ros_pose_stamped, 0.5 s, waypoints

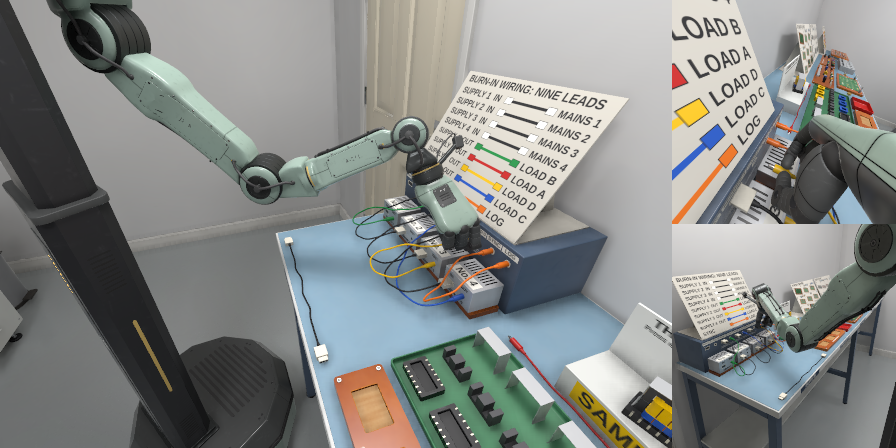R 409 -654 120, 32 -7 -94, -55 -83 -13, 0, tips 23 43 128, 25 66 130, 8 54 76, -13 52 67. Base. Camera -209 -826 547, 64 55 -53, 63 -77 -4
pose: {position: {x: 0.4094, y: -0.6535, z: 0.1204}, orientation: {x: -0.941, y: 0.293, z: -0.167, w: 0.015}}
gripper: {position: 0.0000}
thumb: {thumb_x: 0.0227, thumb_y: 0.0433, thumb_z: 0.1282}
index: {index_x: 0.0252, index_y: 0.0659, index_z: 0.1303}
middle: {middle_x: 0.0082, middle_y: 0.0544, middle_z: 0.0758}
ring: {ring_x: -0.0135, ring_y: 0.0521, ring_z: 0.0674}
base: {forward: 0.0000, left: 0.0000, turn_left: 0.000}

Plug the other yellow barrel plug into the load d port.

pose: {position: {x: 0.4139, y: -0.6563, z: 0.1133}, orientation: {x: -0.941, y: 0.293, z: -0.167, w: 0.013}}
thumb: {thumb_x: 0.0247, thumb_y: 0.0553, thumb_z: 0.1212}
index: {index_x: 0.0270, index_y: 0.0538, index_z: 0.1233}
middle: {middle_x: 0.0082, middle_y: 0.0553, middle_z: 0.0738}
ring: {ring_x: -0.0135, ring_y: 0.0531, ring_z: 0.0654}
base: {forward: 0.0001, left: 0.0000, turn_left: 0.001}
